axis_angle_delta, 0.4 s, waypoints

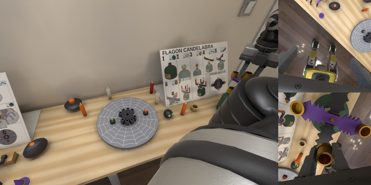R 70 -678 1013, 0 1 -100, -100 -8 -1, 31. L 399 64 1298, 0 0 -100, 0 -100 0, 110. Base. Head -48 41. Camera 96 -63 1318, 50 -56 -66, -74 -67 0

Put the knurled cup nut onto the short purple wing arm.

right position: -2.5 -5.0 -1.4; rotation: -0.42 0.17 -0.89 1.0; gripper: 2.0
left position: 0.0 0.0 0.0
base: 0.0 0.0 0.0
